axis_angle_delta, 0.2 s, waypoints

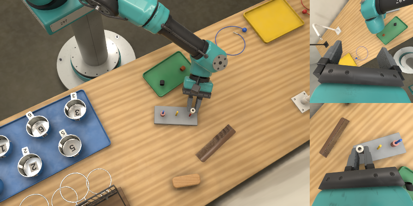R 784 -17 63, 51 -57 -64, -74 -67 0, 16. L 602 185 369, 62 -20 -76, -72 -52 -46, 94. Camera 926 -385 998, -24 27 -93, 63 77 7

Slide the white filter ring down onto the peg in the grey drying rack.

right position: 0.0 0.0 -0.3; gripper: 1.0
